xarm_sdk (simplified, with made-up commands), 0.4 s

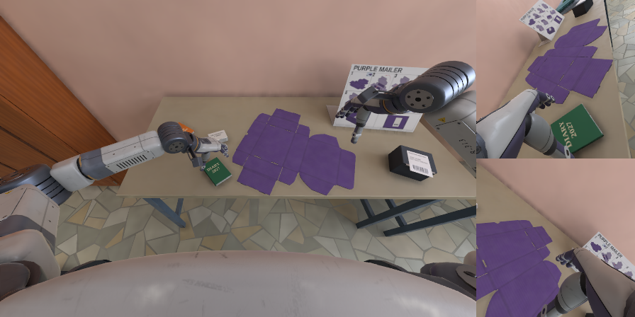R 512 -358 1039, 0 0 -100, 100 0 0, 96, tips 15 -12 123, 21 106 124, 4 106 125, -13 107 122, -28 104 102. L 493 97 869, 0 0 -100, -61 79 0, 96, tips 15 12 123, 21 -106 124, 4 -106 125, -13 -107 122, -28 -104 102. Base. Head 0 54. Camera 123 0 1402, 58 0 -81, 0 -100 0
right.set_servo_cartesian([512.4, -357.6, 1039.4, 179.9, 0.0, 90.0])
right.set_gripper_position(850)
right.move_thumb(15.0, -12.0, 123.1)
right.move_index(21.1, 105.6, 124.2)
right.move_middle(3.9, 106.3, 125.3)
right.move_ring(-12.5, 106.7, 121.6)
right.move_little(-28.1, 104.4, 102.2)
left.set_servo_cartesian([492.7, 96.8, 868.5, -179.8, 0.0, -142.5])
left.set_gripper_position(850)
left.move_thumb(15.1, 12.0, 123.1)
left.move_index(21.1, -105.7, 124.2)
left.move_middle(4.0, -106.2, 125.3)
left.move_ring(-12.5, -106.9, 121.6)
left.move_little(-28.1, -104.4, 102.2)
base.move(0.0, 0.0, 0.0)
head.move(0.0, 54.3)

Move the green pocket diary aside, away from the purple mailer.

left.set_servo_cartesian([494.1, 92.8, 819.9, -179.8, 0.0, -142.5])
head.move(-0.2, 54.3)
